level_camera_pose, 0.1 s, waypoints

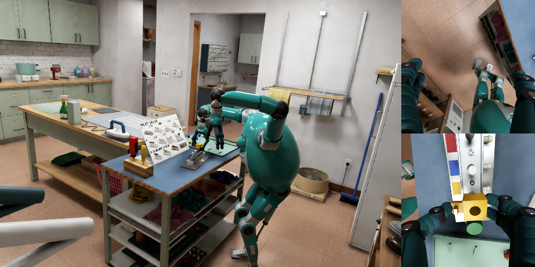R 42 652 1834, -1 100 -1, -93 -1 38, 45, tips 0 -31 145, 12 31 146, -12 31 146. L 97 441 1312, 0 100 0, -39 -1 92, 126, tips 0 75 145, 12 -74 147, -12 -74 147. Base. Camera 1597, 2 29 96, 100 -7 0
R510663708499600499407499538045t500500500i500500500m500500500 L524610578500600500461499592126t500500500i500500500m500500500 B500500500

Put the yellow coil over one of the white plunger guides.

R510664709499600499407499538030t500512497i500490498m500489498 L524610578500600501462499592126
